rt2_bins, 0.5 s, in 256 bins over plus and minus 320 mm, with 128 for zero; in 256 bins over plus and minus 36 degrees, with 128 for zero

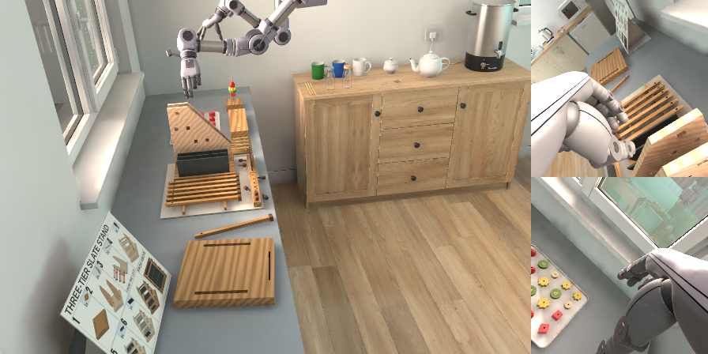R 402 -276 396, 8 -2 -100, 100 0 8, 96, tips 15 -12 123, 26 105 124, 5 106 125, -16 106 122, -40 102 103. L 619 341 360, 0 0 -100, -18 -98 0, 24, tips 15 -27 125, 22 -67 125, 5 -66 125, -11 -40 66, -27 -38 60. Base. Camera 840 2337 1083, -22 -84 -50, -96 28 -6

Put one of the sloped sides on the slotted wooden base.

0 128 128 128 128 128 128 0 128 128 128 128 128 128 128 128 128 128 128 128 128 128 128 126 127 95 128 128 125 190 128 128 128 128 128 128 128 128 128 128 128 128 128 128 128 128 128 128
